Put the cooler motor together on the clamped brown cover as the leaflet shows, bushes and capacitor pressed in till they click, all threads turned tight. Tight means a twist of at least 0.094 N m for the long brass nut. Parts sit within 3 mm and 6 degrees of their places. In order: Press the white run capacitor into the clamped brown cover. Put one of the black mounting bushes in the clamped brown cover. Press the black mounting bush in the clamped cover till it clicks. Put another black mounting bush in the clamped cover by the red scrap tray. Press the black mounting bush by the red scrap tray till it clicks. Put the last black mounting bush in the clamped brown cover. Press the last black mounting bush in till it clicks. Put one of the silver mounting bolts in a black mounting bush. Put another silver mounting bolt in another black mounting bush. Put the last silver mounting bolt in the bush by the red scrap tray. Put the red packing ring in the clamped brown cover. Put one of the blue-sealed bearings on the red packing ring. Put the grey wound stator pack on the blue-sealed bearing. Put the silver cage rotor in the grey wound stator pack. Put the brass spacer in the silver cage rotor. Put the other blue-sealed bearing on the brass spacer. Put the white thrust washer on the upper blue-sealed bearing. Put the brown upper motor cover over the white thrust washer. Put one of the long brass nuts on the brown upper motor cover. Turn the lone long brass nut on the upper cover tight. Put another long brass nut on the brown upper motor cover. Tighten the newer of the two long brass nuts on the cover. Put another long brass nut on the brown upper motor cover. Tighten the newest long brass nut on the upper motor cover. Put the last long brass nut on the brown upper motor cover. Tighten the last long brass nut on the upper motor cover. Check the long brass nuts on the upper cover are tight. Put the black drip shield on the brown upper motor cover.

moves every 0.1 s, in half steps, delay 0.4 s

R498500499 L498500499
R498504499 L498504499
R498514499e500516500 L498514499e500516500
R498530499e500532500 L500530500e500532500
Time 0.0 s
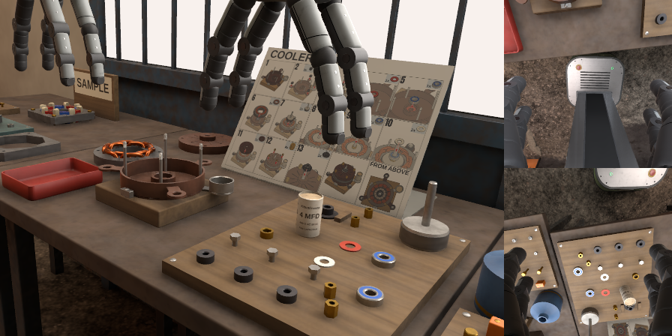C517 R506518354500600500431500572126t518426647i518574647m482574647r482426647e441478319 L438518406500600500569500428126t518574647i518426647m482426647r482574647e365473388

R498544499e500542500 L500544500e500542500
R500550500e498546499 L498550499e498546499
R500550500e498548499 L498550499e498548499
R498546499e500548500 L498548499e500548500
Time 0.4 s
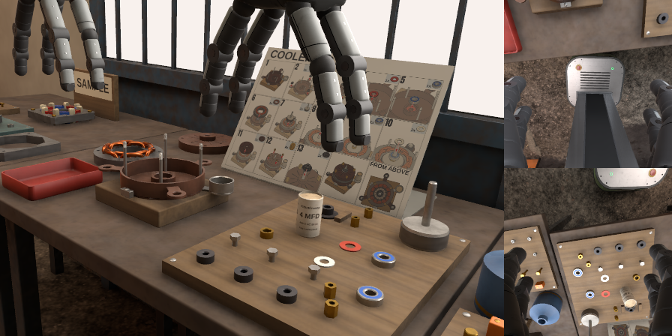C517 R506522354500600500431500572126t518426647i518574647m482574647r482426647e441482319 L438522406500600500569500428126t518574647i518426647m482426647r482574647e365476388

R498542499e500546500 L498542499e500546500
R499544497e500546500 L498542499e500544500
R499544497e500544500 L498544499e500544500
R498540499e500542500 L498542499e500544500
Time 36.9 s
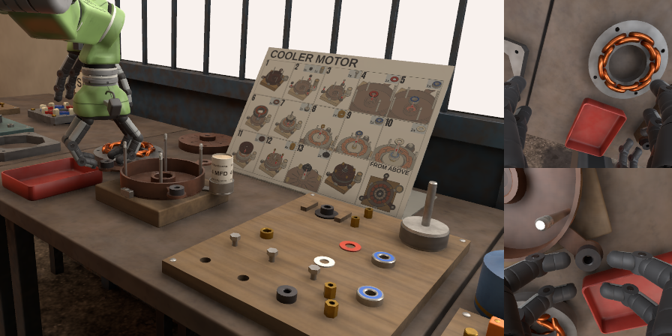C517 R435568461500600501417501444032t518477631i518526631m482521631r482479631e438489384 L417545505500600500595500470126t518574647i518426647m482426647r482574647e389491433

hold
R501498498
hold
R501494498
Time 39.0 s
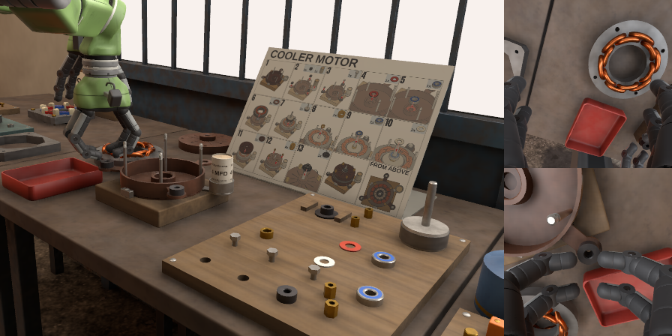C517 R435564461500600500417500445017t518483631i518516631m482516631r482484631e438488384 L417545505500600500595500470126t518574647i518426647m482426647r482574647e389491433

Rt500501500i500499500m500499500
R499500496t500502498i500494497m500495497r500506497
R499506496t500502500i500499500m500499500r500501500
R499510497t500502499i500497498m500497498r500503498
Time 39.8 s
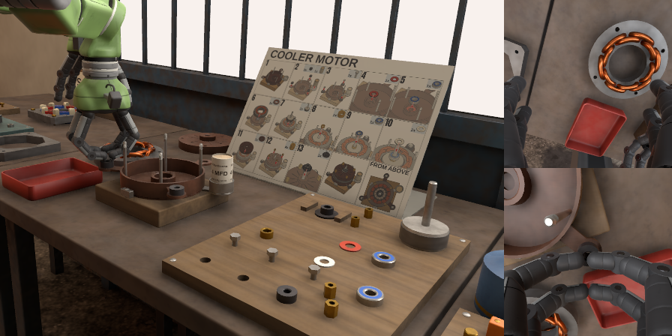C517 R435566461500600500417500445001t518490630i518507629m482508630r482493630e438488384 L417545505500600500595500470126t518574647i518426647m482426647r482574647e389491433

R498520493t500498503
R498522493i500503504
R498524493t500498504i500503505
Rt500497505
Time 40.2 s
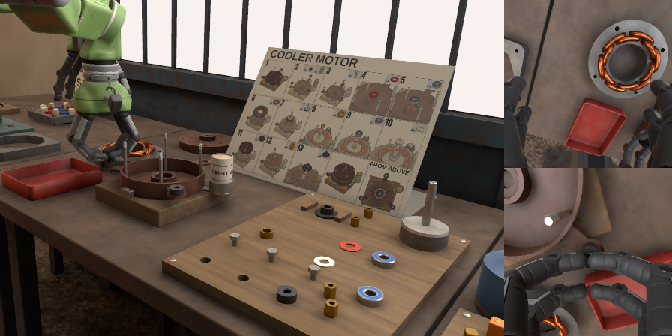C517 R435566461501600501417501445000t518492628i518508628m482509630r482491630e438488385 L417545504500600500595500470126t518574647i518426647m482426647r482574647e389491433

Rt500498502i500501502m500498499r500502499
Rt500501500i500498500m500495497r500505497
Rt500502500i500496499m500493497r500506496
Ri500495500m500494497r500506497
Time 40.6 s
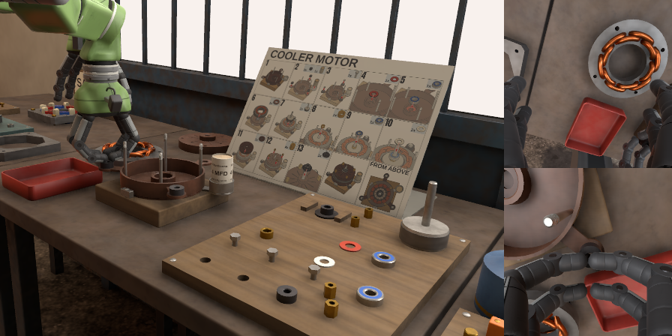C517 R435566461501600500417501445000t518492628i518509628m482509630r482491630e438487386 L417545504500600500595500470126t518574647i518426647m482426647r482574647e389491433

Rt500502501
Rt500501502
Ri500498501m500496498r500504498
R499506491t500500503i500499502m500497499r500503499 L505500491
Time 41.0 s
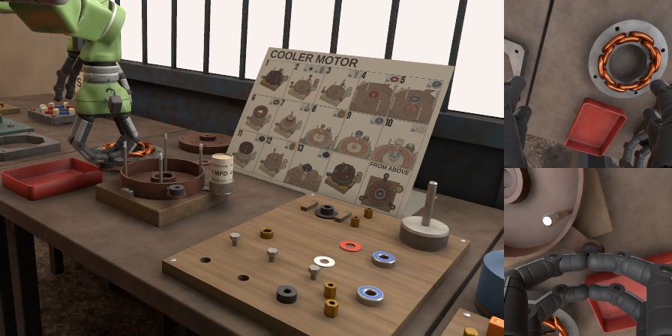C517 R435567461501600500417501445000t519493626i518507626m482506629r482494629e438487386 L417545505500600500595500470126t518574647i518426647m482426647r482574647e389491433

R501476490499504502500t500494503i500506503m500504500r500496500 L521500471
R515444480499520502500t500486505i500514504m500514502r500486502e509522474 L538500446e503504484
R539420463502550501500t500484503i500517503m500517502r500482502e520528456 L556496420e509518450
R562426439500576500500t500488501m500514501r500486501 L561496409
R577444425499594502500 L552498423
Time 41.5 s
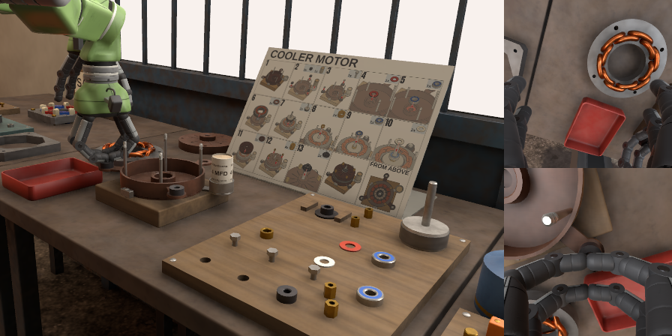C517 R435565461501600499416500446000t519492628i518507628m482507629r482493629e438488384 L418545503500600500595500470126t518574647i518426647m482426647r482574647e389492431

R585468415496604501500t500499499m500503500 L534500451
R585480420496604501500 L516500478
R584494417496606501500
R582502416498606499500
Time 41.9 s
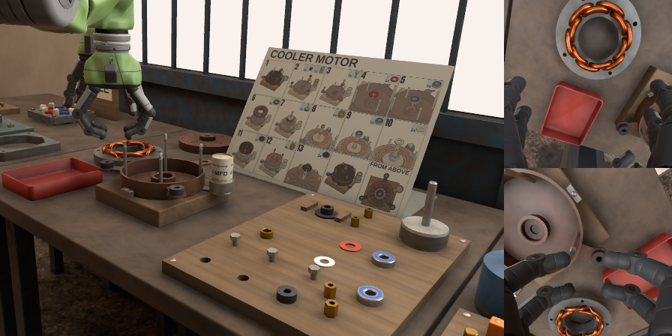C517 R447551450500600501400500493032t518475631i518523631m482523630r482476631e443494372 L430545486500600501595500470126t518574647i518426647m482426647r482574647e391495420

R582508412496606499500
R579514407496606501500
R578520404498606499500e512512434
R576524404498604499500e507516437
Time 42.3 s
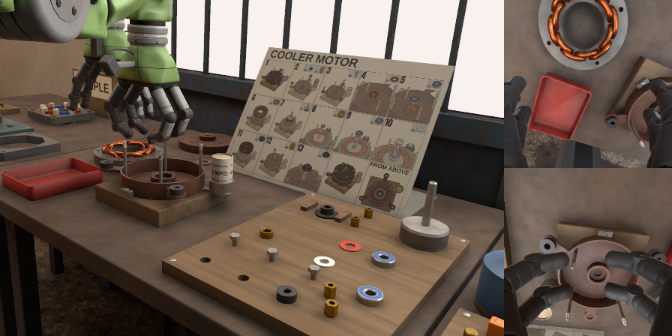C517 R464549433499600500424499565033t518475631i518524631m482524631r482476631e449496357 L432545484500600500595500470126t518574647i518426647m482426647r482574647e391496419

R571528406498604499500
R567530407498604499500
R562530407498604499500
R560528409496604499500
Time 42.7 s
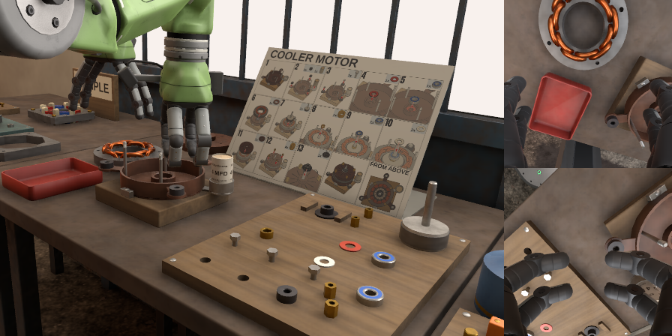C517 R479552416499600500482500598033t518475631i518524631m482524631r482476631e451497346 L432545484500600500595500470126t518574647i518426647m482426647r482574647e391496419

R555528409496604499500
R550526412499604497500
R546522412499604497500
R543518413498602499500
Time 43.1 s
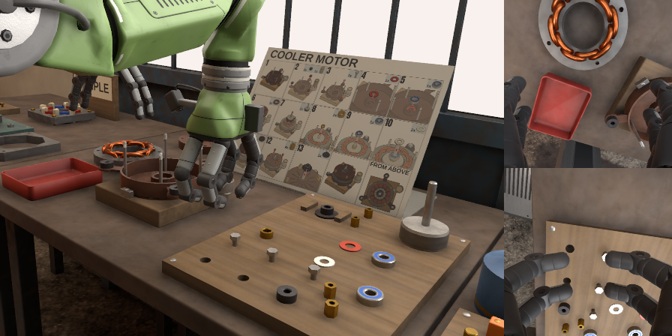C517 R493559396498600500557501582033t518475631i518524631m482524631r482476631e450499333 L432545484500600500595500470126t518574647i518426647m482426647r482574647e391495419

R541516415498602499500e490504480
R537514418496604499500e491508484
R533512418496602499500e492504487
R533506418496602499500e493498489
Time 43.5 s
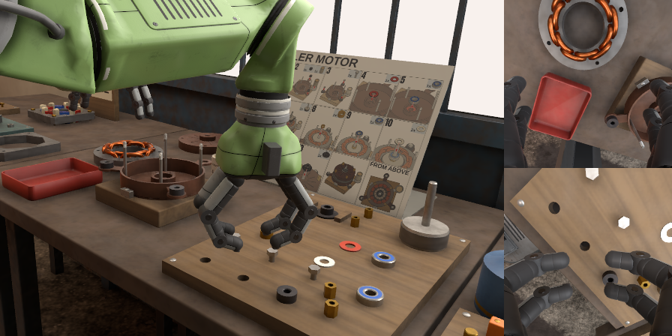C517 R505565375498600501600502509033t518475631i518524631m482524631r482476631e447498324 L432545484500600500595500470126t518574647i518426647m482426647r482574647e391495419

R530504426498596499500
R523500440498578499500
R515500457496556499500
R507498479497528497500
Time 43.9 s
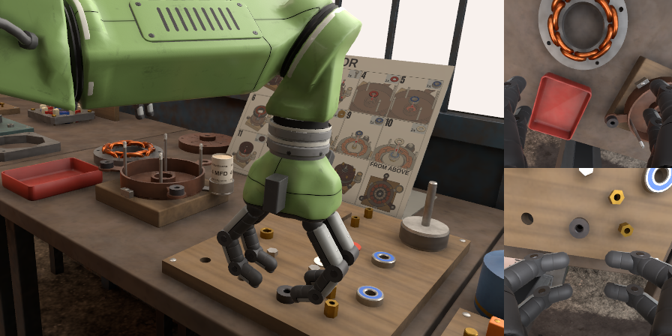C517 R513567357498600501577502436033t518475631i518524631m482524631r482476631e446499321 L432545484500600500595500470126t518574647i518426647m482426647r482574647e391495420

R502500494
hold
R498498499500498500500
R498498499
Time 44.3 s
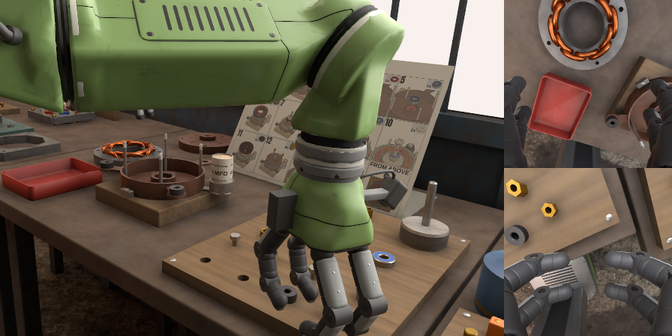C517 R517567348499600500543501410033t518475631i518524631m482524631r482476631e445498320 L432545484500600500595500470126t518574647i518426647m482426647r482574647e391495420

hold
hold
hold
R497500501 L496498499
